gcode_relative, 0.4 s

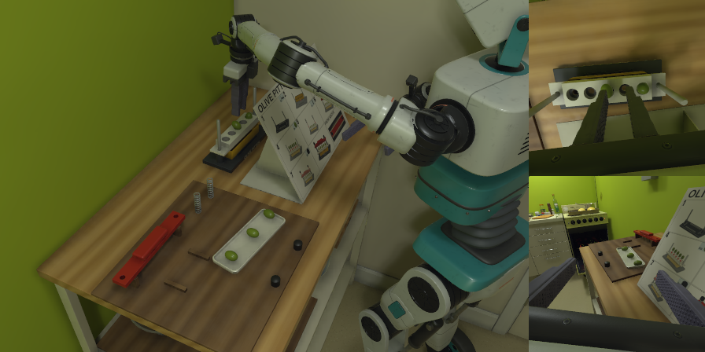R 275 145 157, -17 97 -16, 97 13 -21, 128. L 631 320 131, 8 2 -100, 52 -85 3, 29. Base. Camera -406 949 885, 63 -44 -64, -56 -83 2

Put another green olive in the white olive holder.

T2 G91 G1 X0.6 Y21.6 Z-4.4 A1.4 B0.2 C7.4 S28.8
